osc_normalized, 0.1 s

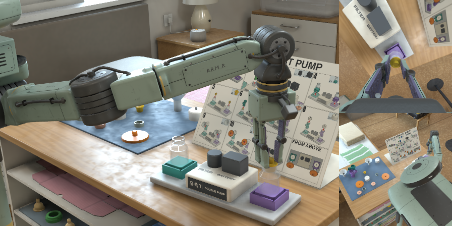R 536 -566 131, 0 1 -100, 90 -44 0, 26. Base. Camera -326 -1173 634, 64 68 -35, 71 -70 -5

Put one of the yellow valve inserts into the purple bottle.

[0.011, 0.038, 0.069, 0.000, 0.000, 0.000, 0.56, 0.000, 0.000, 0.000]
